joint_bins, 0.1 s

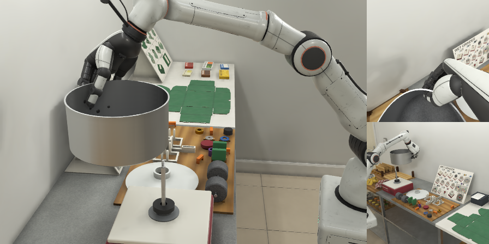R joints -20 34 43 -17 79 48, 784 340 1157, 6 70 -71, 78 -48 -40, 0, tips 14 53 175, 30 67 175, 5 80 181, -20 83 176, -40 74 155. Torso joints 398. Base. Camera 266 1207 1541, 27 -87 -41, -95 -30 1

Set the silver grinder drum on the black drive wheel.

129 129 124 134 135 110 0 128 128 128 128 128 128 128 128 128 128 128 128 128 128 128 128 128 128 128
